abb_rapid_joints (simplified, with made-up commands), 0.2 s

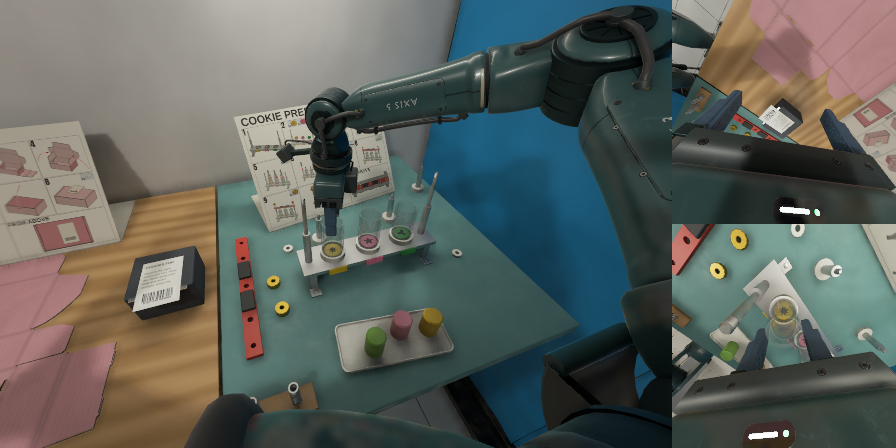R joints 112 30 -120 90 -70 73 167, 503 -156 157, 0 -1 -100, 91 -42 1, 48. L joints 119 63 -100 99 -74 104 -24, 432 340 296, 0 0 -100, 88 48 0, 110. Torso joints 376. Base. Head -19 41. Camera 109 -27 511, 71 -24 -66, -33 -95 0
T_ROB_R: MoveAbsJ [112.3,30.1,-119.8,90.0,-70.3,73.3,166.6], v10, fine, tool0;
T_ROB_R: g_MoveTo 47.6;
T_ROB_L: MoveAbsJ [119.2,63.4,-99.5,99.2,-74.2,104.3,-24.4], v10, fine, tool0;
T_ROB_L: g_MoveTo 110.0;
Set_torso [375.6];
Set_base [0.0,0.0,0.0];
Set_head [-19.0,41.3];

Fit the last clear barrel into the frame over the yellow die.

T_ROB_R: MoveAbsJ [112.4,30.1,-119.7,90.0,-70.3,73.4,166.5], v10, fine, tool0;
T_ROB_R: g_MoveTo 57.6;
Set_base [0.2,-0.2,0.0];
Set_head [-19.2,41.3];
